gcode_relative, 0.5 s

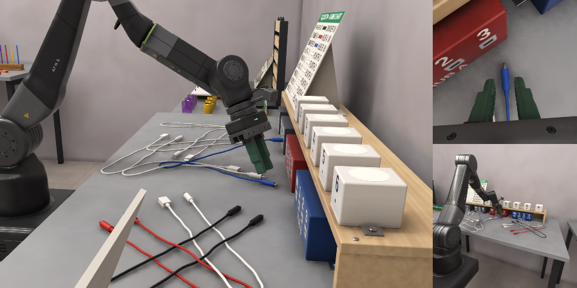R 674 -32 44, 39 -23 -89, -49 -87 0, 23. Base. Camera 642 -938 362, -8 96 -28, 100 9 1

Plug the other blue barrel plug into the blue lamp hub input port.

G91 G1 X3.9 Y-2.7 Z-24.0
